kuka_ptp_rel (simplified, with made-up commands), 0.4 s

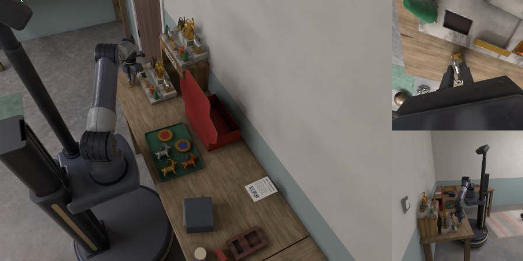R joints -63 69 44 6 69 25, 321 560 40, -10 0 -99, 58 -81 -6, 21. Torso joints 515. Base. Camera 122 -691 1147, 27 55 -79, 91 -42 2

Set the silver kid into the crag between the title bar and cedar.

PTP_REL {A1 0.22, A2 -0.74, A3 -0.62, A4 0.51, A5 1.43, A6 3.23}
GRIP(0.0)
